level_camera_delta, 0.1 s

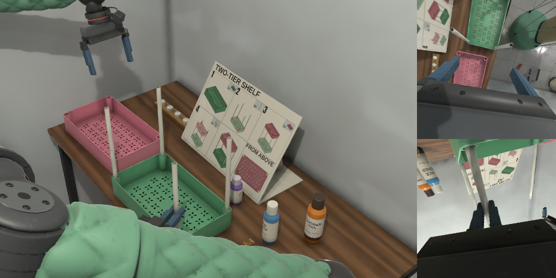R -78 994 1018, 50 0 87, -87 0 50, 12. L -273 752 1359, 19 95 -23, -77 0 -63, 110. Base. Camera 1879, 0 60 80, 100 0 0

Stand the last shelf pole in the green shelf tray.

R500506499500500500488 L500500500 B500500500
